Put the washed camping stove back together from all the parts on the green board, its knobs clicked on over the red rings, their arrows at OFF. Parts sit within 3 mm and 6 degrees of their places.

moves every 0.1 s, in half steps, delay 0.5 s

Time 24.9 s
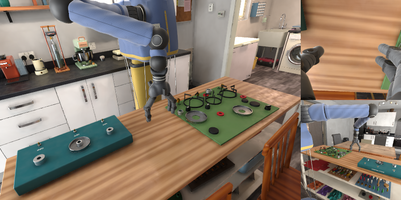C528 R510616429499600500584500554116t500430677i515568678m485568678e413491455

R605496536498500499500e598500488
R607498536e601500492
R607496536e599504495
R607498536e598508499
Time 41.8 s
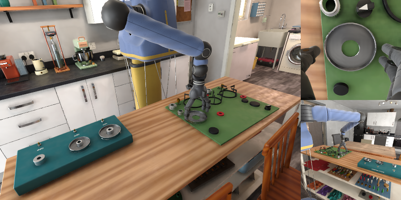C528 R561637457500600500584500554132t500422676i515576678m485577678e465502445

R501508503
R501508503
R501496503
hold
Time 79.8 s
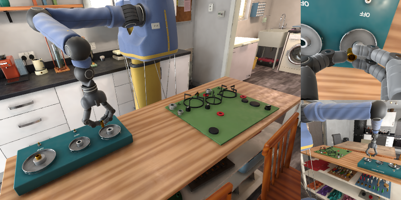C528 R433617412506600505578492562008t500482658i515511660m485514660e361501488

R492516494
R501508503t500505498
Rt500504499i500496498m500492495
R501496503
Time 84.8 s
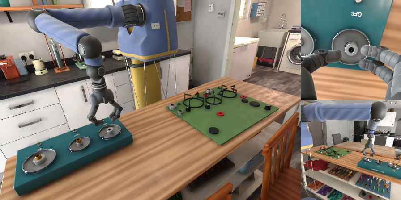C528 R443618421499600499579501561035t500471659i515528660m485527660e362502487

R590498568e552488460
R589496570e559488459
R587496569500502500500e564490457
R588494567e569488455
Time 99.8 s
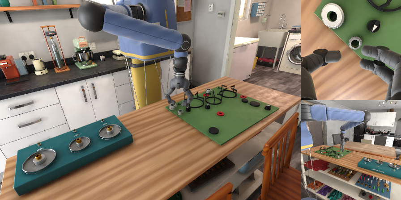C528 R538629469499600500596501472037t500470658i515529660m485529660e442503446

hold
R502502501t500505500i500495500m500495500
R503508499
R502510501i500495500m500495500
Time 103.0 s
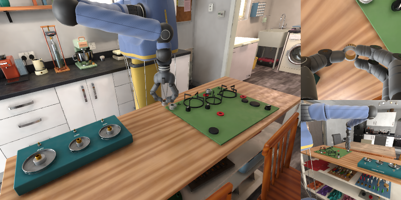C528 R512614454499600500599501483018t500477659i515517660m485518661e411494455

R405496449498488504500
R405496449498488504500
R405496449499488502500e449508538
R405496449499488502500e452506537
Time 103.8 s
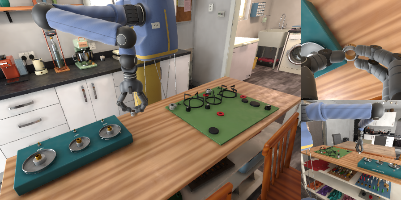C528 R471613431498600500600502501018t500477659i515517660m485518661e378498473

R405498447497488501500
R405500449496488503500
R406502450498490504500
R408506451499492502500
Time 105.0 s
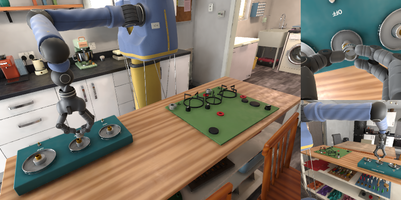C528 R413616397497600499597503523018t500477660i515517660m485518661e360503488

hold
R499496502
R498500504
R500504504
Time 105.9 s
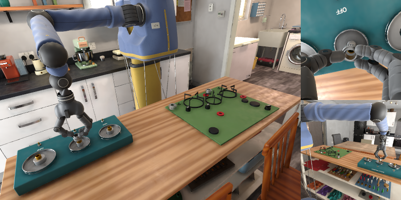C528 R411620397497600498597504523018t500477660i515517660m485518661e360503488

R500506504
R501506503
R501506503
R501506503
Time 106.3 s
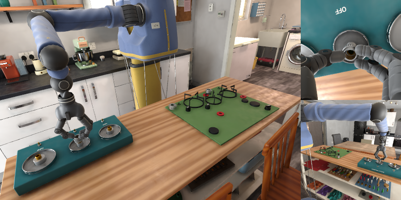C528 R411622397496600498597504523018t500477660i515517660m485518661e361504488

hold
R500496504
hold
hold
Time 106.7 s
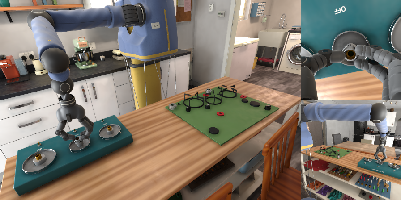C528 R411625397496600498597504523018t500477660i515517660m485518661e361504487

R501496503
hold
hold
Rt500505497i500497498m500496498
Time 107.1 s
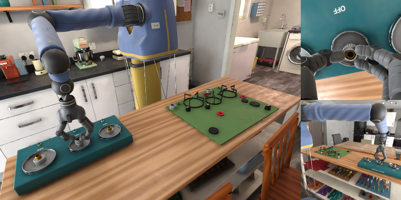C528 R411625397497600498597504523018t500477660i515517660m485518661e361504487

R501494503t500501500i500499500m500499500
R501492503t500499500i500501500m500501500
R500488504t500497500i500503500m500503500
R504478506t500496500i500505500m500505500
R511468510501500498500t500491500i500511500m500510500
R534470527502500496500t500489499i500515499m500513499
R559478545502500496500t500492499i500512500
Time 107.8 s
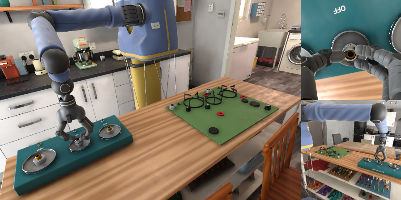C528 R411625397497600498597504523018t500477660i515517660m485518661e361504487

R578486560502500496500
R586490567i500502500
R588494567
R588494567503498499500t500501500e516494485
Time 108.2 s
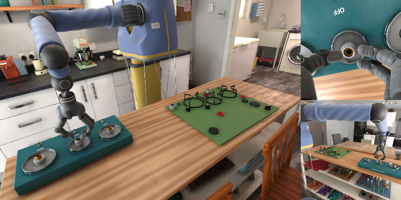C528 R413621398498600499597503523032t500470660i515524660m485525661e360504488

R587496569e520490481
R590496568e519494478
R588498567501498498500e524492478
R588498567
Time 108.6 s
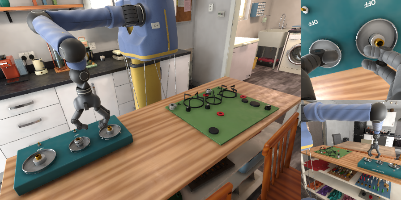C528 R429618410499600499597501523047t500464659i515533660m485533660e360504489

R588496567
R587498569
R588496567
R588496567503498499500e552492460
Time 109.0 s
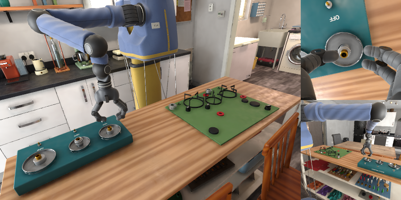C528 R448618424499600499597501524046t500465659i515533660m485533660e363503485

R588498567e557490458
R589496566501498498500e561490458
R588496567e566492458
R588496567
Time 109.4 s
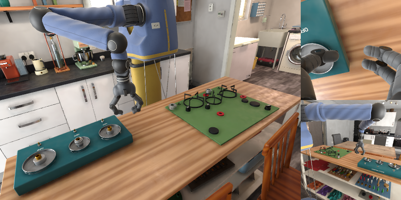C528 R467618438499600499597501525046t500465659i515533660m485533660e370501479

R585498568
R586498566500498500500
R589498566e593494457
R588496567e596494461
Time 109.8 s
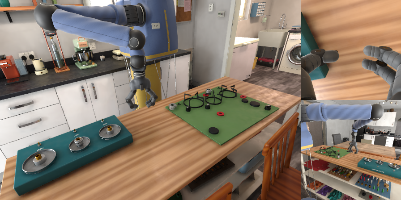C528 R485618452499600500597501526046t500465659i515533660m485533660e383499469

R588496567501498498500e591498465
R587496569e600502469
R587498569e606502472
R588498567e610500476
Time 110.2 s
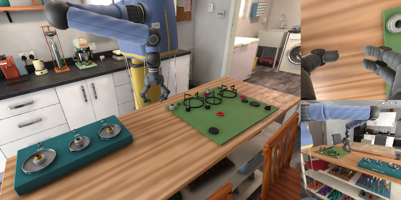C528 R504618466499600499596501527046t500465659i515533660m485533660e401498459

R589496566501498498500
R588498567
R585498568500498500500
R586498566e614504496
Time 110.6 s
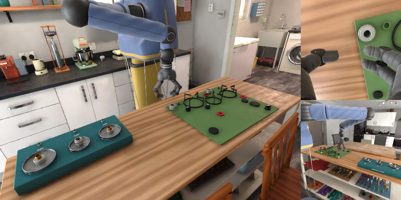C528 R522618481499600499596501528046t500465659i515533660m485533660e424496450

R588498567e614504502
R590498568501498498500e621480510
R588496567e622464517
R589494566e619476524
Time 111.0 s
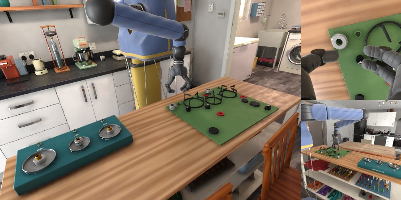C528 R541618495500600500596500528046t500465659i515533660m485533660e450496446

R585500568e607504526
R586500566500498500500e601512525
R587502565e604516533
R586510566e600516536
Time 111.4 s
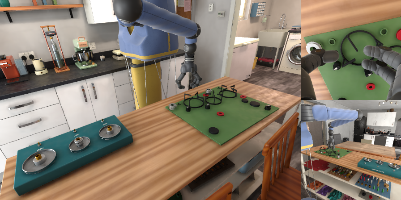C528 R560618508500600500596500529046t500465659i515533660m485533660e479495447

R586516566e593522537
R584522566501498498500e591528542
R577538562e581542540
R566550553e572546540
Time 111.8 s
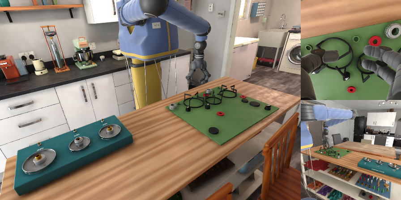C528 R578619522499600500595501530046t500465659i515533660m485533660e505492453

R545558536
R524556520499500497500
R507542508
R501526503
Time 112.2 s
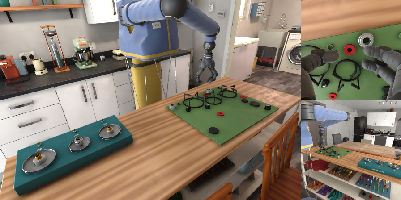C528 R597623536499600500595501531046t500465659i515533660m485533660e528496462

R500512500
R499502502
hold
hold
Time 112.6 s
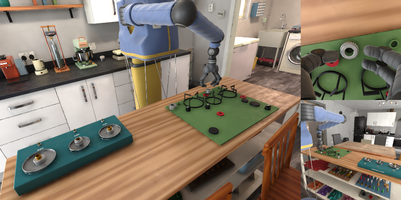C528 R605635543499600500595501531046t500465659i515533660m485534660e540506469

R498504499t500503500i500496500m500496500
R498508495i500495500m500495500
R498510495t500505500i500495500m500495500
R499508497t500505500i500495500m500495500
R499506502i500495500m500495500
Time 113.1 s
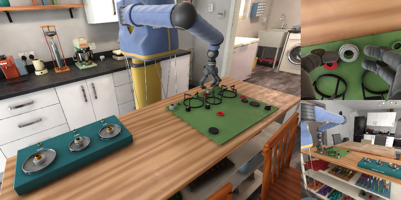C528 R605638543500600500595500531046t500465659i515533660m485534660e540509469

Rt500503500i500495500m500495500
Rt500503500i500495500m500495500
R501498503t500498500i500495500m500495500
Ri500495500m500500499
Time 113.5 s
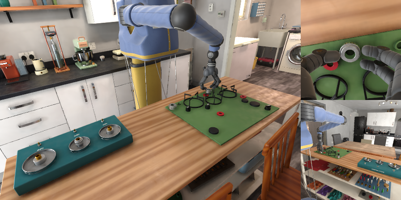C528 R605639541500600500595500531038t500468659i515529660m485529660e539510468

Rt500502499i500499499m500499499
Rt500505498i500499499m500498499
hold
Rt500503499
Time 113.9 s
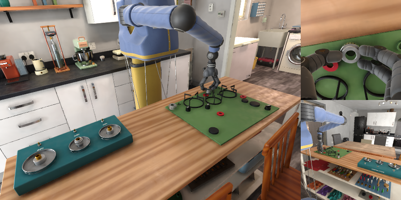C528 R604640541500600500595500531029t500472659i515523660m485524660e539511468

Rt500504499m500497499
Rt500504498i500497498
hold
R501500503t500506498i500496498m500495498
hold
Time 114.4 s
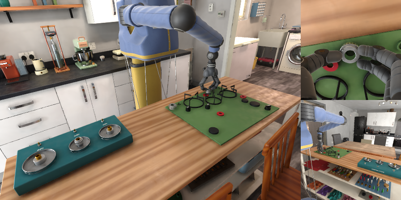C528 R605640541500600500595500531028t500472659i515522660m485523660e539511468

Ri500495498m500494498
Rt500507497
Ri500494498
Rt500508497m500493498
R499492502
R499476502
R496450500e491464491
R489428495
R474416484
R455416468
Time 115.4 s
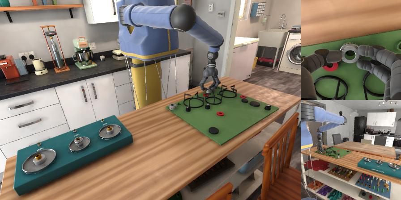C528 R605640541500600500595500531028t500472659i515522660m485523660e539511468

R437430455e425436463
R427448444e420414467
R421462441e413424468
R418474440e401458465
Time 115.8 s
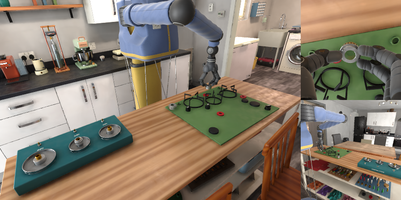C528 R603629540500600500595500531028t500472659i515522660m485523661e537504467

R414484438e396482467
R413490435500500504500e394488468
R412496437e392496472
R414496438499500502500e385498473
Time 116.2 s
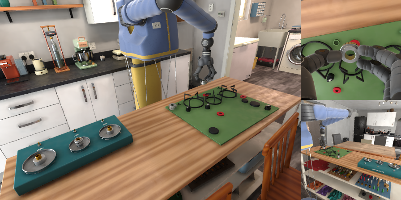C528 R587615528501600500595500531028t500472659i515522660m485523661e517485458

R414498438e382498478
R414498438e381498485
R414498438e379500490
R415496436e375502495
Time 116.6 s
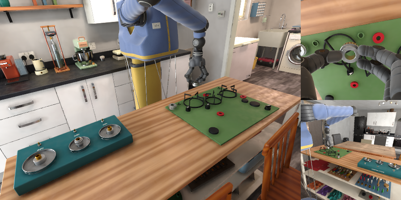C528 R570613515499600500595501531028t500472659i515522660m485523661e500482453

R414496438e380502502
R415498441498500504500e377518503
R417498441i500495498m500493496
R416498439
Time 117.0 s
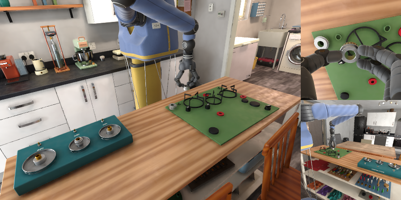C528 R549613499499600500595501531028t500472659i515522660m485523661e468481448

R415496436
R414496438e384510527
R414496438e390506533
R416496439e395510535
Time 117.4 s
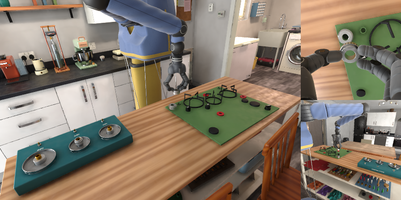C528 R531613485499600499595502531028t500472659i515522660m485523661e442483448

R414498438e398514539
R415496436e404516541
R412498437e409518544
R414498438
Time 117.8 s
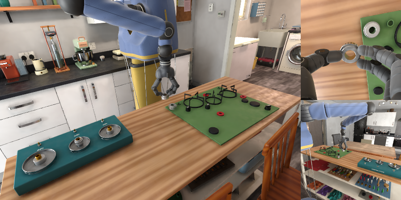C528 R515613473498600499595502531028t500472659i515522660m485523660e423485452

R415496436
R414496438498500504500
R414496438e440514538
R417496437e442514539
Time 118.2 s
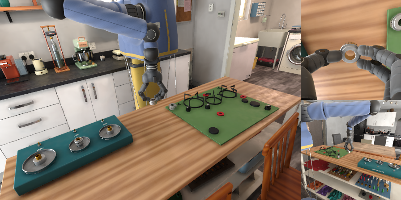C528 R496613459498600499595502531028t500472659i515522660m485523660e401487460

R414498438e447518539
R414500438e453518535
R417500437e459516532
R416504439e465516528
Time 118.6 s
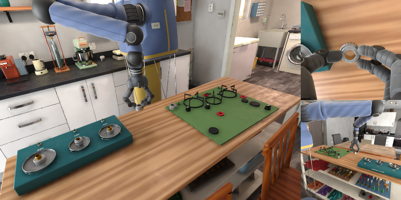C528 R477613444498600499595502531028t500472659i515522660m485523660e383491470

R422508444e475514521
R439512456496500503500
R461516471
R484518488
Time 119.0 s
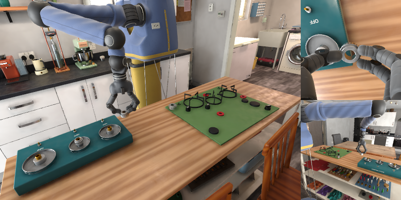C528 R459613430498600499595503531028t500472659i515522660m485523660e372495478

R498514499
hold
hold
hold
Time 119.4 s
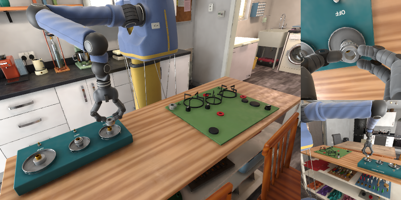C528 R444616419497600499595503531028t500472659i515522660m485523660e366497483

hold
hold
hold
R501494503
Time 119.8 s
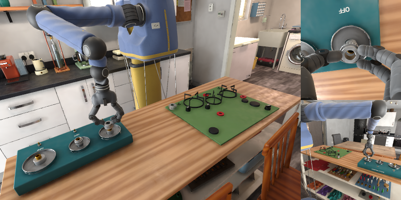C528 R443619417496600498595504531028t500472659i515522660m485523660e366498483

hold
hold
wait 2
R503498504
R502500505
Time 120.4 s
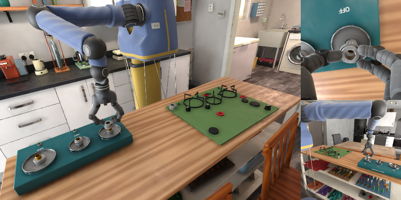C528 R443619417496600498595504531028t500472659i515522660m485523660e366498483

R502504505
R501506503
R501508503
R501508503
R501508503
R500508504
R498508504
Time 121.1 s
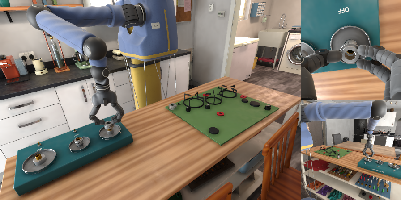C528 R443620418496600498595504531028t500472659i515522660m485523660e366498483

R499506502i500496499m500492496
R501506503
R501506503
R501504503
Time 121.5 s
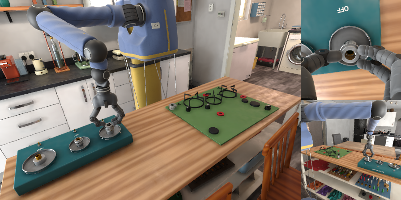C528 R443622418496600498595504531028t500472659i515522660m485523660e366499482

hold
R501496503
hold
hold
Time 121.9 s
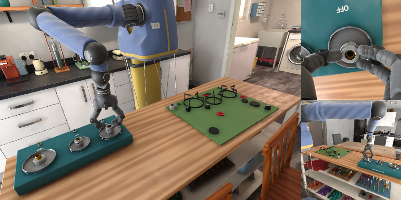C528 R443625418496600498595504531028t500472659i515522661m485523660e367499482

hold
R500496504
hold
Rt500505498i500498499m500496498
Rt500501500i500499500m500499500
R501494503t500498500i500501500m500501500e497510501
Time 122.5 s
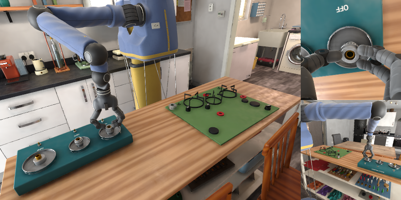C528 R443625418496600498595504531028t500472660i515521661m485523660e367499482

R501492503t500497500i500503500m500503500e497514501
R500486504t500495500i500505500m500505500
R504474506501500498500t500492500i500512500m500510500
R518468517502500496500t500492502i500514504m500512505
R543472535502500496500
R563482554t500498502
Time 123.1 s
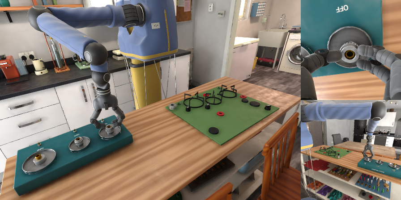C528 R443625418496600498595504531029t500471660i515522661m485523660e366500482

R576488564504498497500t500500501
R582490569m500501500e529488476
R584494570
R584494570501498498500t500500501
